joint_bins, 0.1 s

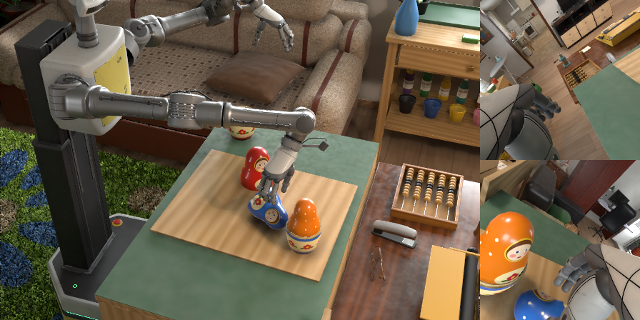R joints 95 23 -106 20 -85 109 -59, 756 -229 131, -5 3 -100, -40 -92 -1, 45, tips 14 20 134, 25 82 135, 7 81 135, -11 82 131. L joints 53 72 -16 126 73 -101 54, 582 343 315, 0 0 -100, -100 0 0, 104, tips 9 10 133, 25 -112 135, 6 -113 135, -11 -113 131. Torso joints 691. Base. Camera 1040 -1551 1297, -23 76 -61, 96 29 -1

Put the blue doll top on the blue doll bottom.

127 128 128 128 128 128 130 150 128 125 128 128 130 128 128 130 128 128 131 128 128 128 128 128 128 128 128 255 128 128 128 128 128 128 128 128 128 128 128 128 128 128 128 128
